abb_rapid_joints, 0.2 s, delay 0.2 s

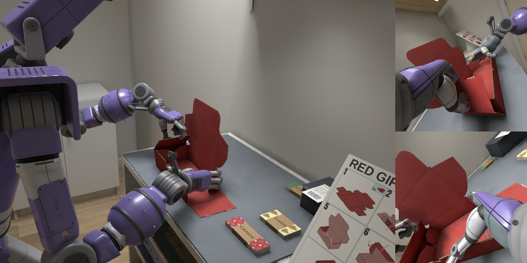R joints 26 22 -11 115 45 -40 67, 513 -67 880, 27 93 -26, 93 -33 -19, 96, tips 15 -36 106, 22 130 107, 4 130 109, -13 130 105. L joints 57 33 -21 103 79 -68 -38, 527 89 916, 16 -35 -93, -37 85 -38, 20, tips 18 -24 105, 17 -73 107, 6 -43 74, -10 -40 66. Torso joints 407. Base. Camera 40 -938 1411, 45 81 -37, 88 -48 2
T_ROB_R: MoveAbsJ [26.5,21.6,-11.5,115.1,44.6,-39.6,66.7], vmax, fine, tool0;
T_ROB_R: g_MoveTo 96.0;
T_ROB_R: Set_thumb [15.0,-36.5,106.0];
T_ROB_R: Set_index [21.5,130.0,106.9];
T_ROB_R: Set_middle [3.6,130.3,108.5];
T_ROB_R: Set_ring [-12.7,130.1,104.5];
T_ROB_L: MoveAbsJ [57.2,33.4,-21.0,102.8,79.3,-67.6,-37.6], vmax, fine, tool0;
T_ROB_L: g_MoveTo 19.5;
T_ROB_L: Set_thumb [18.4,-23.7,105.2];
T_ROB_L: Set_index [17.0,-73.0,107.5];
T_ROB_L: Set_middle [6.4,-43.5,74.1];
T_ROB_L: Set_ring [-9.9,-40.2,66.3];
Set_torso [406.8];
Set_base [0.0,0.0,0.0];

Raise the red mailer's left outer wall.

T_ROB_R: MoveAbsJ [25.9,21.4,-11.9,114.4,44.8,-37.7,65.4], vmax, fine, tool0;
T_ROB_R: Set_thumb [7.9,-33.3,107.2];
T_ROB_R: Set_index [21.1,129.8,106.9];
T_ROB_R: Set_middle [3.5,130.2,108.6];
T_ROB_R: Set_ring [-11.7,130.6,104.9];
T_ROB_L: MoveAbsJ [54.7,41.2,-12.7,96.1,91.5,-72.2,-49.6], vmax, fine, tool0;
T_ROB_L: g_MoveTo 21.9;
T_ROB_L: Set_thumb [17.2,-21.3,106.4];
T_ROB_L: Set_index [17.0,-73.1,107.5];
T_ROB_L: Set_middle [6.4,-43.4,74.1];
T_ROB_L: Set_ring [-9.9,-40.2,66.6];
Set_base [0.0,0.1,0.0];
